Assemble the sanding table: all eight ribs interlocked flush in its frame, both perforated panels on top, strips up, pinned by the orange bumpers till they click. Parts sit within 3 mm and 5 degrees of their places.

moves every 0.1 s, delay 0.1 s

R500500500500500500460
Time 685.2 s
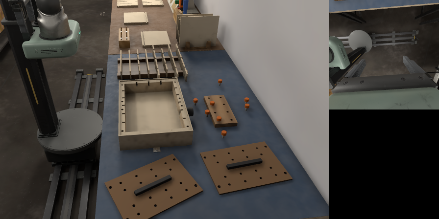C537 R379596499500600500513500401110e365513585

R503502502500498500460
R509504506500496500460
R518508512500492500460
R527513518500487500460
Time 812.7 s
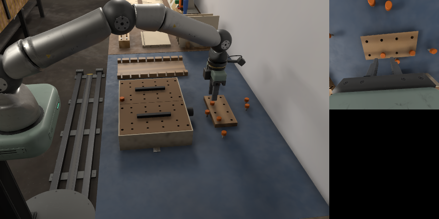C537 R549661480500600500511500401034e467573454

R500504500500500500500
hold
hold
hold
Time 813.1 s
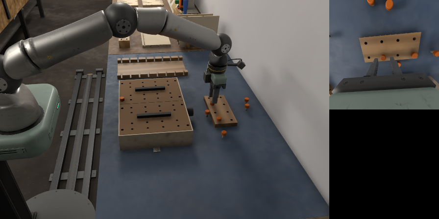C537 R549663480500600500511500401034e468575454

R500506501
R500513502
R500514502
R500510501
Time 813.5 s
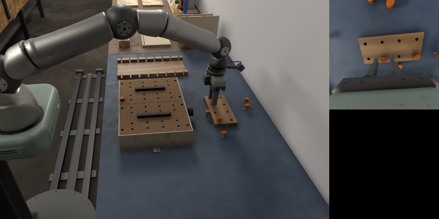C537 R549667481500600500511500401034e468576455

R500506500
hold
R500500500
R500500500500500500466
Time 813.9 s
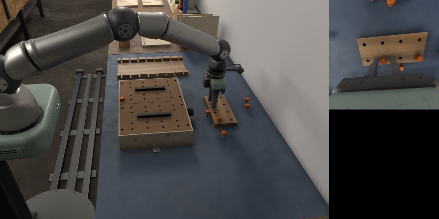C537 R549669481500600500511500401034e469578455

hold
hold
hold
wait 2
R500493500
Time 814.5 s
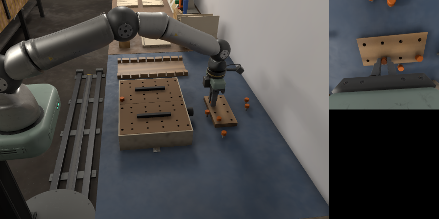C537 R549669481500600500511500401016e469578455

R500484500
R500472500
R498465500
R492462498
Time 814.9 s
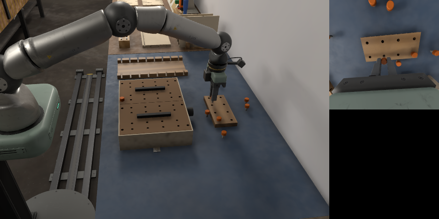C537 R549660481500600500511500401016e468574455

R483466495
R470476492e480456488
R460487490e475454487
R454494488
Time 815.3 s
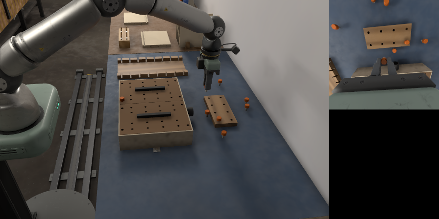C537 R539647478501600500511500401016e461558451

R451498487
R451500487
R451501487
R451501488
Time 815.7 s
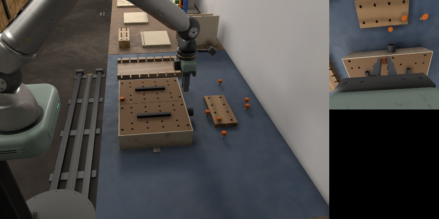C537 R518647473501600500511500401016e448540447

R450500488
R450500487
R451500487
R451500487
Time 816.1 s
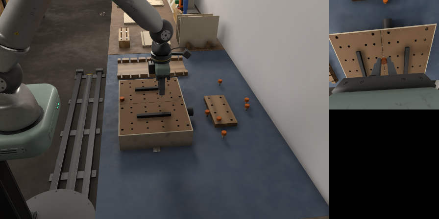C537 R495647467501600500511500401016e434528444

R451500487
R452500488
R454502488
R460505490
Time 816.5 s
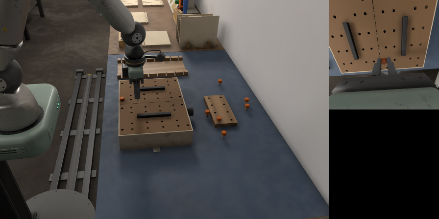C537 R474647462501600500511500401016e420520441

R469508492
R482509495
R493508498
R498505499
